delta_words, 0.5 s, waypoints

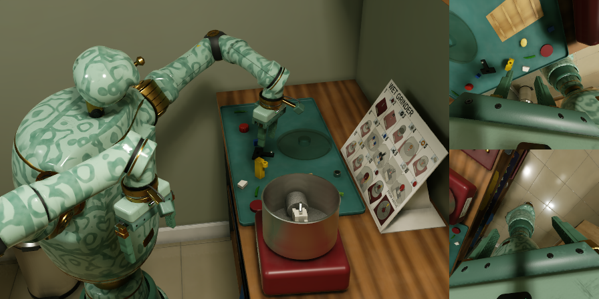R -195 763 800, 1 100 0, -60 1 -80, 110. L 74 885 1334, -10 99 6, -59 -1 -81, 45. Base. Camera 1091, -3 57 82, 100 6 0

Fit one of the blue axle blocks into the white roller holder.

R right 0 tipaway 0 L left 20 down 70 away 168 tipnear 1 ccw 34 tipright 4 B500500500
